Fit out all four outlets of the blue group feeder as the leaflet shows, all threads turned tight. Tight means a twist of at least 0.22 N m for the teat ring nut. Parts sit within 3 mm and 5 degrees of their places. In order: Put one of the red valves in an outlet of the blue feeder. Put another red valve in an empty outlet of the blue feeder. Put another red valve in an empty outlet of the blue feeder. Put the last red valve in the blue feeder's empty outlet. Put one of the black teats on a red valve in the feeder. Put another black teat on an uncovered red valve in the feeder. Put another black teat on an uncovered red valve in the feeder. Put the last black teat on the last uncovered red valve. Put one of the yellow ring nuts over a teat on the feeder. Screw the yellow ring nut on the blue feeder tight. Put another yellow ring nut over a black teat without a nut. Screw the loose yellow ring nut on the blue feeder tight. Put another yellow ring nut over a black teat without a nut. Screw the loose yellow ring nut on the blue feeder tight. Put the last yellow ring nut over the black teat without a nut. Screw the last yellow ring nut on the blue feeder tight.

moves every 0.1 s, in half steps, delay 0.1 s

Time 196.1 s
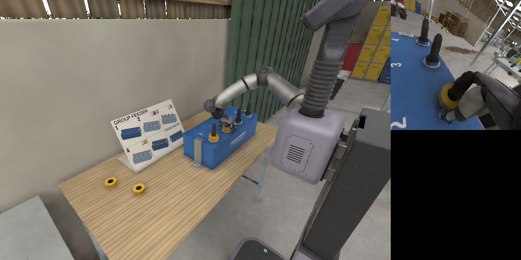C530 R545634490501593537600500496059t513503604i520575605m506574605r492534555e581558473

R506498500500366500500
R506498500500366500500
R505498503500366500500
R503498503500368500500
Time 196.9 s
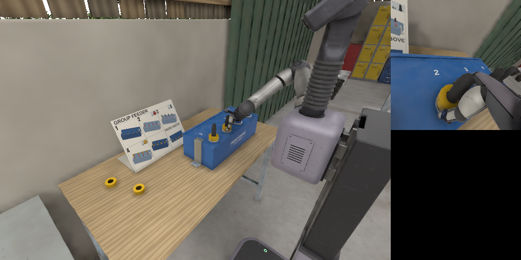C530 R545634491463593498499501600059t513503604i520575605m506574605r492534555e621551475

R494498502501402502500
R494498502501410502500
R494496502501422502500
R496496501501436502500
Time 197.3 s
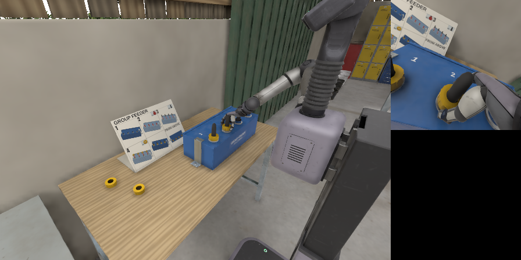C530 R545634491470593478443501582059t513503604i520575605m506574605r492534555e630549471

R497496500500460500500
hold
hold
hold
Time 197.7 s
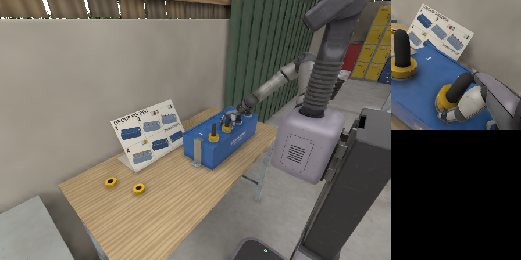C530 R545634491475593472425500567059t513503604i520575605m506574605r492534555e623542470

hold
R496500498500478500500
R494500500501452502500
R493498501501422502500
R492498499500402500500
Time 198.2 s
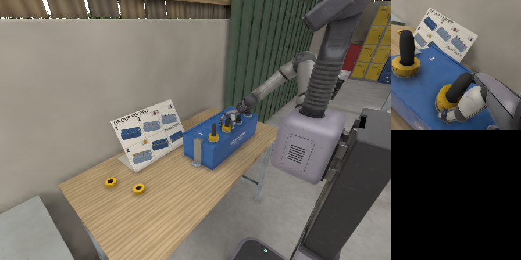C530 R544634491479593469418500557059t513503604i520575605m506574605r492534555e619540470

R493498498499386498500
R493500495499374498500t499501500e400546522
R495500494499368498500t499502500e396560521
R493498492500366500500e394568515
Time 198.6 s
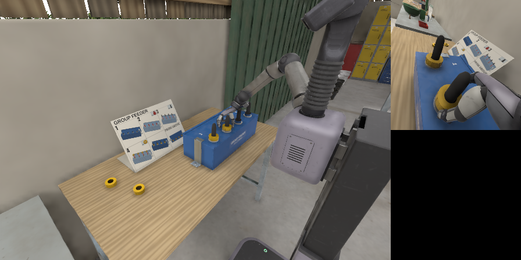C530 R544634491502593463400500495059t513503604i520575605m506574605r492534555e603544473

R494498490498366501500t500501500e395570503
R495496488498366501500e393566492
R498496489499366498500
R498496489499366498500
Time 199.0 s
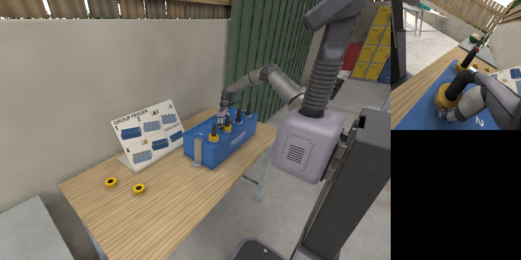C530 R544634491529593477437500422058t512504604i520575605m506574605r492534555e584555474

R500498487500366500500
R501498489500368500500
R504496489500368500500
R505496490500370500500
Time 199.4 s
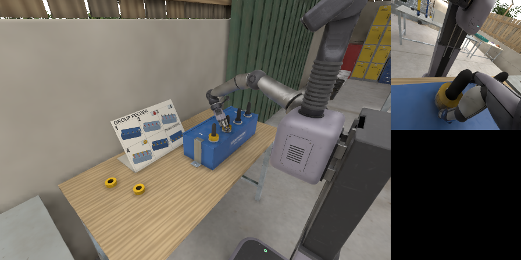C530 R544634490537593505515500401058t512504604i520575605m506574605r492534555e570560468

R505496493500380500500
R506496495500392500500
R505496496500412500500
R505498496500430500500
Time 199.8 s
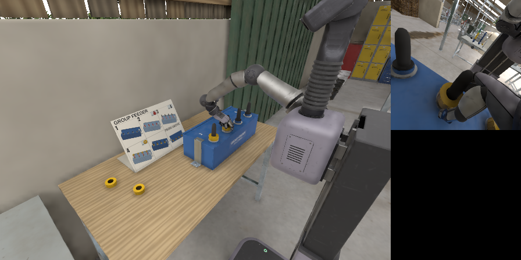C530 R544634490523593529579500439058t512504604i520575605m506574605r492534555e565551460

R502498496500458500500
hold
hold
hold
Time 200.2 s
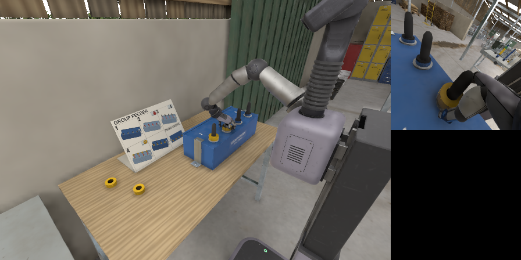C530 R544634490513593534594500467058t512504604i520575605m506574605r492534555e565546457

hold
R502498499
R503498500
hold
R504498499
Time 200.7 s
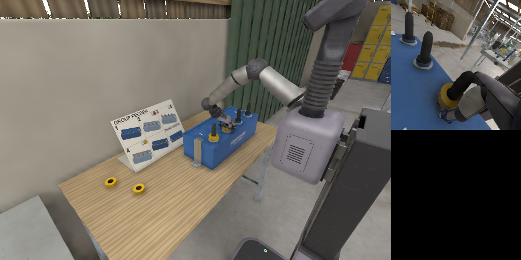C530 R544634490513593534594500466058t512504604i520575605m506574605r492534555e565546457

hold
hold
hold
R499498498500502500500t500506500i500495500m500496500
R499498498500504500500i500494500m500495500
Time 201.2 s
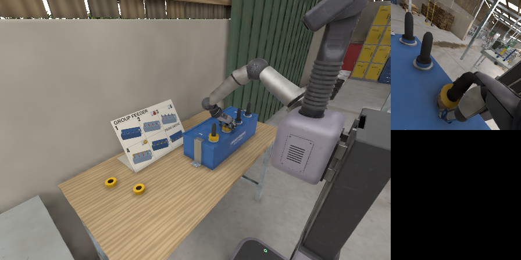C530 R545634490513593534594500466057t512504604i520574605m506574605r492534555e565545457

R499500498500508500500t500506500m500495500
R500500497500512500500t500505500i500495500m500495500
R499498498500528500500i500498500m500499500
R496498498500548500500t501512499i500495500m500496499r500500498
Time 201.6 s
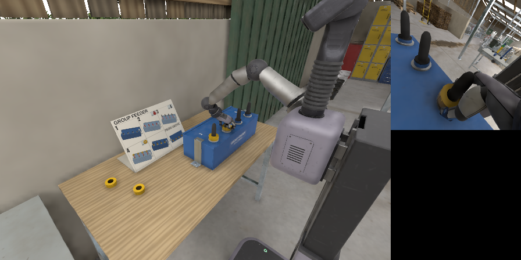C530 R545634490515593534592500461048t512509604i520569605m506570605r492534555e565546457

R494500500502572499500t502519497i499492499m499492498
R494500500502592499500t502521497i499490499m499490498r500500497
R496500501500608500500t502521497i499488499m500489498
R496498501500620500500m500489498r500500498
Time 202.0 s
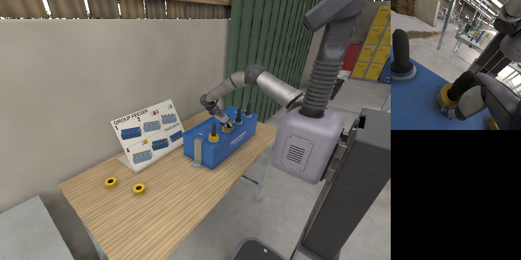C530 R545634490529593524565500424046t513511604i520569605m505570605r492534553e565553461

R495498504500626500500r500500498
R497500505500630500500r500500498
R497500505500630500500
R498498504500630500500t500521496r500500498
